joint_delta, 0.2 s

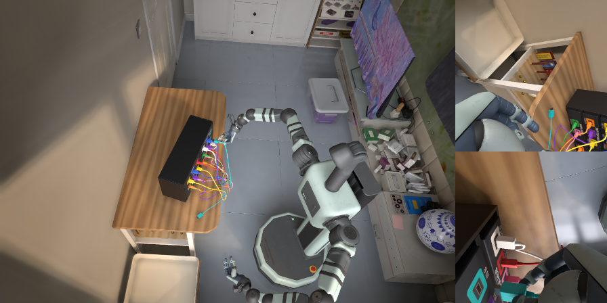R joints 115 104 48 77 34 -34 74, 418 -590 111, 98 19 -8, -13 27 -96, 2, tips 11 29 104, 15 48 106, 5 37 53, -9 36 47. L joints 100 49 40 86 -22 -34 54, 557 135 187, -1 -98 18, -50 16 85, 15, tips 12 -20 105, 13 -59 106, 6 -37 62, -8 -34 55. Torso joints 714. Base. Camera 734 459 1658, -19 -52 -83, -96 26 5

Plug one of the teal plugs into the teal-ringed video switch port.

R501500500503500502502499t503514495i501486494r500500500 L500500500500500500500501t500500500m500500501r500500500
